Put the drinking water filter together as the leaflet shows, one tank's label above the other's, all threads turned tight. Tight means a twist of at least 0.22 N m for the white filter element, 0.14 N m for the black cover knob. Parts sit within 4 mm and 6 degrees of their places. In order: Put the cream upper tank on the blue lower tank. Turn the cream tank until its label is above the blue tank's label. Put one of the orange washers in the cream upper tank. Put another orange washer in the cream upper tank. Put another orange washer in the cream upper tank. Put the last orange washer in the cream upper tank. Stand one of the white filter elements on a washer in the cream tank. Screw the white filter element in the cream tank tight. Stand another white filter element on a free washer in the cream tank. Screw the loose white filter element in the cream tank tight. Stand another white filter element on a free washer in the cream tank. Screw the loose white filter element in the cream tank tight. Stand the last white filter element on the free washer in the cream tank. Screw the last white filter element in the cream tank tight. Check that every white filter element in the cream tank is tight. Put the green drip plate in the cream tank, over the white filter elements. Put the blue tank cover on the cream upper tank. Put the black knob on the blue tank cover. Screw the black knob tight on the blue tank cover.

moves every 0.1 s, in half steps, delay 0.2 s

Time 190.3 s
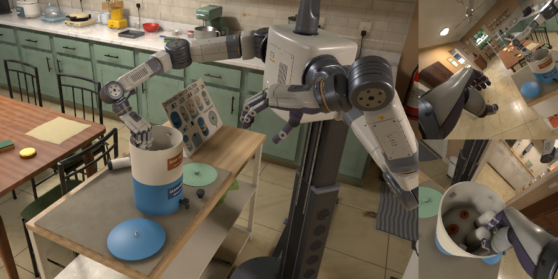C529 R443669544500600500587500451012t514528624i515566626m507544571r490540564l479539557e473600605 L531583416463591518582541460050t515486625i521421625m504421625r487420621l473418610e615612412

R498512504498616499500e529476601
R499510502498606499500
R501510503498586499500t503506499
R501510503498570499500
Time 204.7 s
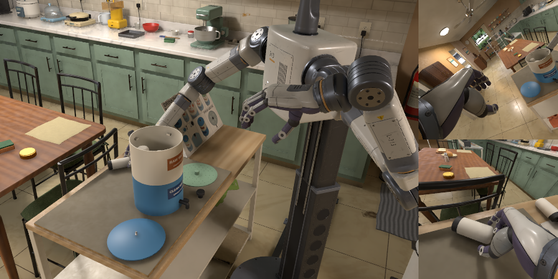C529 R411731612454586480458499591038t515510624i515583625m507544574r490540566l478539559e496635629 L530583416463591517582541460050t515486625i521421625m504421625r487420621l473418610e615612412

Rt500504500i500495500
hold
Rt500503500i500496500
Rt500499500i500500501
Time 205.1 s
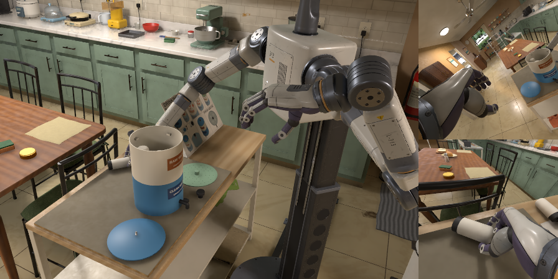C529 R411731612454586480458499591029t515516624i515577625m507544574r490540566l478539559e496635629 L530583416463591517582541460050t515486625i521421625m504421625r487420621l473418610e615612412

Rt500504500i500496500m500500498r500500499l500500499
Rt500505499i500495499m500500497r500500497l501500497
Rt500507500i500493499m500500497
Ri501494499m500500497r500500497
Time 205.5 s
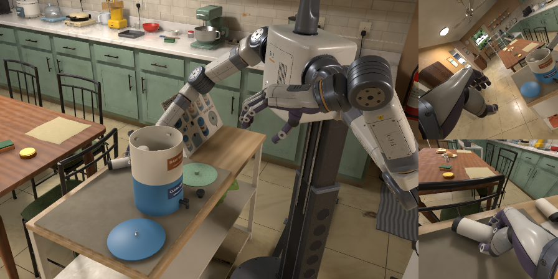C529 R411731612454586480458499591027t515517624i515575626m507544574r490540566l478539559e496635629 L530583416463591517582541460050t515486625i521421625m504421625r487420621l473418610e615612412

Rm500500497r500500497l500500498
Ri501494499m500500497l500500498
Rm500500497r500501498
Rl500501498
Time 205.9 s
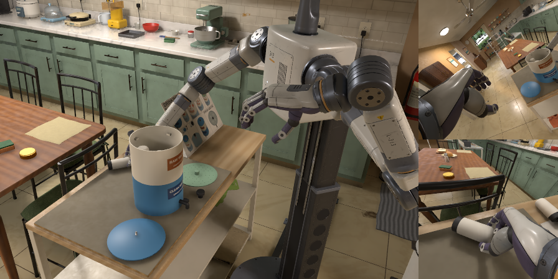C529 R411731612454586480458499591026t515518625i515574625m507544570r490540562l479539556e496635629 L530583416463591517582541460050t515486625i521421625m504421625r487420621l473418610e615612412

hold
R499502502r499501499
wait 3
R495482497501500498500
R487462495502500496500
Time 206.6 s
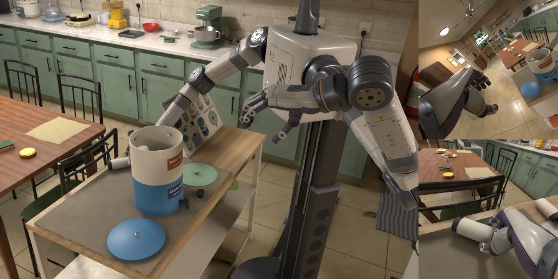C529 R411731612454586480458499591026t515518625i515574625m507544567r490541559l478541553e496635629 L530583416463591517582541460050t515486625i521421625m504421625r487420621l473418610e615612412

R476450490501500494500
R472452488501500494500
R465454484503500495500t502507499
R460458481503500495500
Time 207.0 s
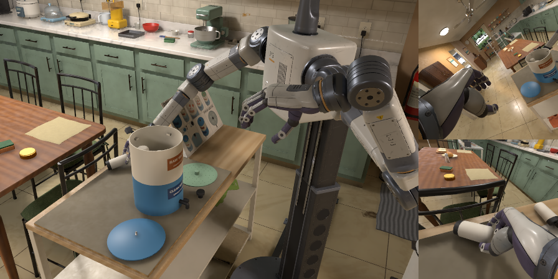C529 R408725611456588480458500591026t514518625i515574625m507544567r490541559l478541553e495632631 L530583416463591517582541460050t515486625i521421625m504421625r487420621l473418610e615612412

R459468479503500495500
R457476480503500495500
R451484477502500496500e471496442
R448490478502500496500e473498430
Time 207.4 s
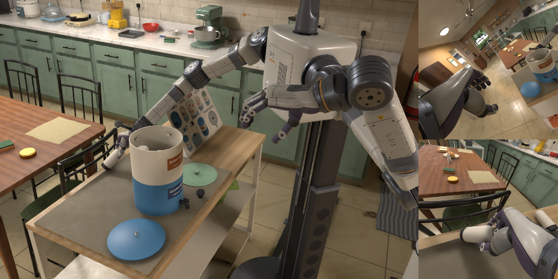C529 R401717608460590482458500591025t515518625i515574625m507544567r490541559l478541553e491629628 L530583416463591517582541460050t515486625i521421625m504421625r487420621l473418610e615612412

R455494479e479500433
R466494482501500498500
R482482491
R494470499
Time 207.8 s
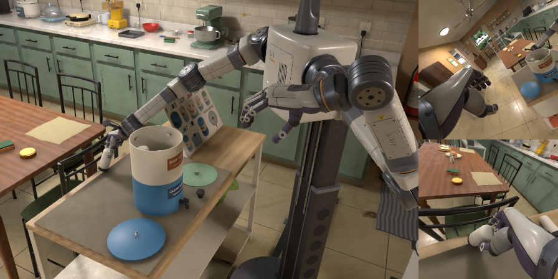C529 R391714603462591483458500591025t516518625i515574625m507544567r490541559l478541553e485628613 L530583416463591517582541460050t515486625i521421625m504421625r487420621l473418610e615612412

R500472504
hold
hold
hold
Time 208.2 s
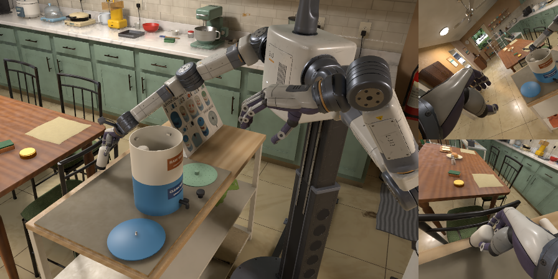C529 R389710603463591483458500591025t516518625i515574625m507544567r490541559l478541553e485626616 L530583416463591517582541460050t515486625i521421625m504421625r487420621l473418610e615612412

Rt499506499
R503488499500496500500t500509498i501490499m500501498r500501499
R509466496501488498500t500510498r500501498l500501499
R516438490502478496500t501511498i501489498m500500497l500501498
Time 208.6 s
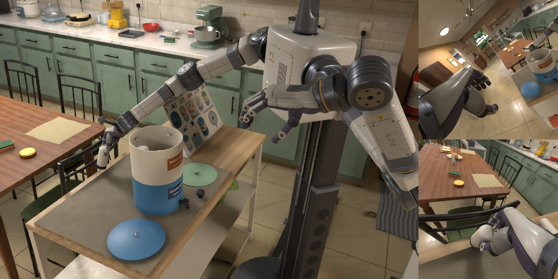C529 R389710602463591483458500591025t515518625i515574625m507544567r490541559l478541553e485626617 L530583416463591517582541460050t515486625i521421625m504421625r487420621l473418610e615612412

R524416485502468496500m500500498r500501498
R530400482503460495500e512434594
R535394480504456493500m500501499
R537394476505454494500
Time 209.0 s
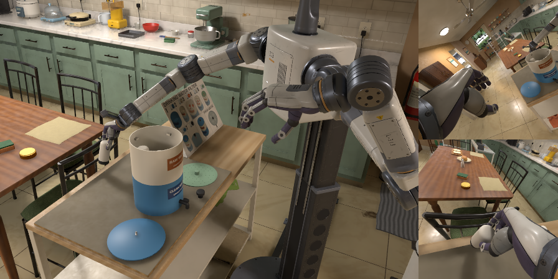C529 R392700600467592479446499584025t515519624i515573625m507544564r490542557l478542552e486620628 L530583416463591517582541460050t515486625i521421625m504421625r487420621l473418610e615612412

R538396475505452496500
R539398473505452496500
R541400474505450496500
R543404470505450496500e521446542
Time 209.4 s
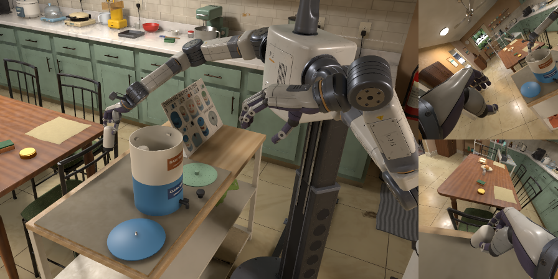C529 R401676595479594474420499560026t515519624i515573625m507545563r490543557l478542551e491605647 L530583416463591518582541460050t515486625i521421625m504421625r487420621l473418610e615612412

R545406469506448497500
R546412468508448497500
R548418469508446497500
R552422466508444497500
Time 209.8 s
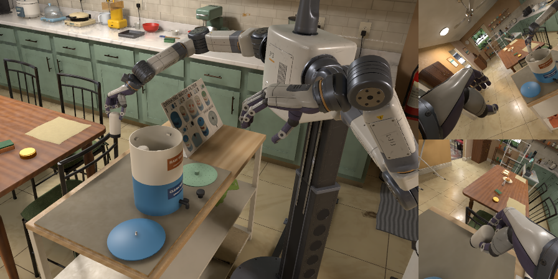C529 R409659590490596473406499533026t515519624i515573625m507545563r490543557l478542551e495597654 L530583416463591517582541460050t515486625i521421625m504421625r487420621l473418610e615612412

R554428465507442499500
R558436462507442499500
R561442460509440500500
R564452459510440503500
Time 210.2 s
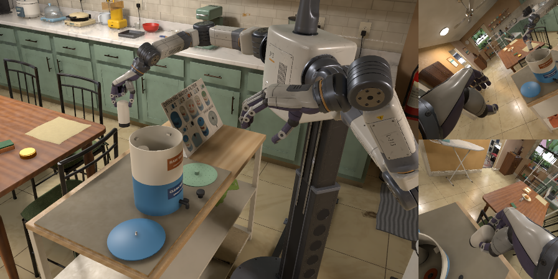C529 R420644583500597477400499495026t515519624i515573625m507545563r490543557l478542551e499591659 L530583416463591517582541460050t515486625i521421625m504421625r487420621l473418610e615612412

R565460457507438504500
R566468455507438504500
R569478455509436505500e495486497
R570488453508436506500
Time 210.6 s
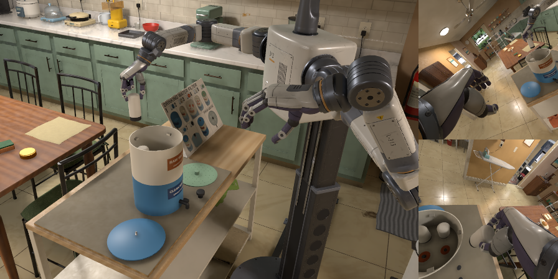C529 R433634575507599485411499454026t515519624i515573625m507545563r490543557l478542551e501589661 L530583416463591517582541460050t515486625i521421625m504421625r487420621l473418610e615612412

R570494453506438505500
R570502453505438507500
R572508452505436507500
R569512455503438508500
